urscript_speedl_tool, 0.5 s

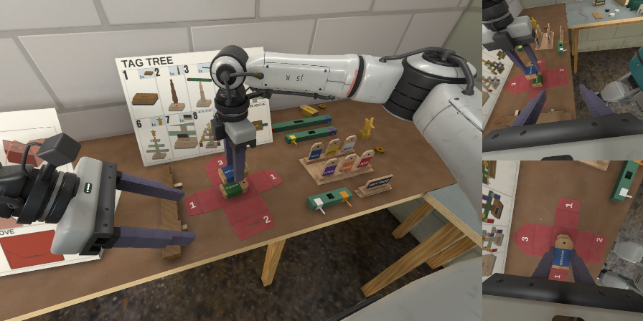R -16 383 370, 1 100 0, 42 -1 -91, 40. L -111 327 202, 68 68 28, 38 0 -93, 86. Base. Camera 1245, 0 68 73, 100 0 0

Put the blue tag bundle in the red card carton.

speedl(in_tool([-0.005, 0.000, 0.048, 0.00, 0.00, 0.00]), a=5) # right
rq_move(191) # right
speedl(in_tool([0.000, 0.000, 0.000, 0.00, 0.00, 0.00]), a=5) # left
rq_move(84) # left
set_base([0.000, 0.000, 0.000])
